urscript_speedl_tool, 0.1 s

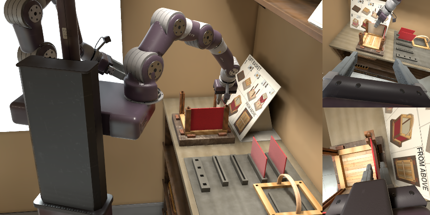R 279 767 1583, -4 91 42, 99 0 10, 22. L -146 592 1473, 82 54 18, 21 1 -98, 94. Base. Camera 1762, 0 45 89, 100 0 0

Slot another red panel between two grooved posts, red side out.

speedl(in_tool([0.000, 0.000, 0.000, 0.00, 0.00, 0.00]), a=5) # right
rq_move(179) # right
speedl(in_tool([0.000, 0.000, 0.000, 0.00, 0.00, 0.00]), a=5) # left
rq_move(0) # left
set_base([0.000, 0.000, 0.00])
